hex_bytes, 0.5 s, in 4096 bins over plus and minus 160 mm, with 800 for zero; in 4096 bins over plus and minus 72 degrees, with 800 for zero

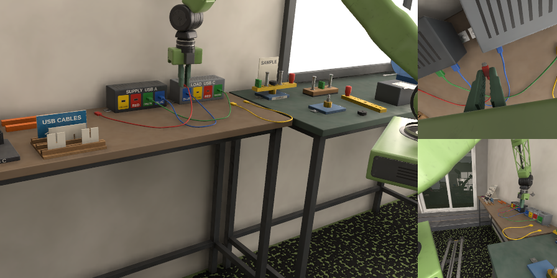R -66 416 1615, 0 100 0, 89 0 45, 11. Base. Camera 490, 2 35 94, 100 -5 0

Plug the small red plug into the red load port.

892D3486C80280874CFEF800800800
